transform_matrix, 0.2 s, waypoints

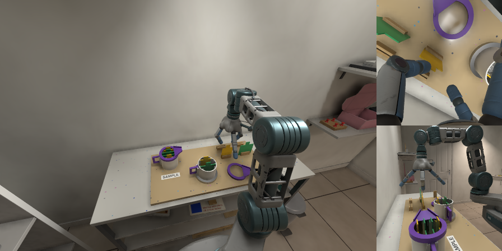R 522 -184 1019, 0 0 -100, 15 99 0, 46, tips 0 -33 158, 124 0 138, 0 32 157, -124 0 138. Camera 26 144 1522, 79 -17 -58, -21 -98 0
matrix: -0.988 0.151 -0.001 0.522 0.151 0.988 0.003 -0.184 0.001 0.003 -1.000 1.019; gripper: 0.046; thumb: 0.000 -0.033 0.158; index: 0.124 0.000 0.138; middle: 0.000 0.032 0.157; ring: -0.124 0.000 0.138

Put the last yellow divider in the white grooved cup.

matrix: -0.999 0.039 -0.001 0.527 0.039 0.999 0.003 -0.198 0.001 0.003 -1.000 1.011; thumb: 0.000 -0.032 0.158; middle: 0.000 0.033 0.157
